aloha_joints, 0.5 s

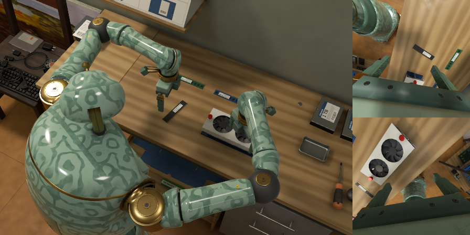R joints 112 35 -99 91 132 -105 98, 548 -175 182, 0 0 -100, -17 -99 0, 110. L joints 105 36 -86 113 134 -116 -125, 448 127 188, -2 0 -100, 87 49 -1, 110. Torso joints 253. Base. Camera -130 -583 1419, 37 42 -83, 77 -64 2
[1.828, 0.625, -1.507, 1.975, 2.341, -2.021, -2.178, 1.00, 1.955, 0.607, -1.730, 1.592, 2.298, -1.830, 1.714, 1.00, 0.253, 0.000, 0.000, 0.000]

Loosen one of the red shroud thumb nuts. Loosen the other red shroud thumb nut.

[1.875, 0.641, -1.478, 2.037, 2.375, -2.045, -2.114, 1.00, 2.055, 0.632, -1.772, 1.664, 2.333, -1.812, 1.743, 1.00, 0.220, 0.000, 0.000, 0.000]
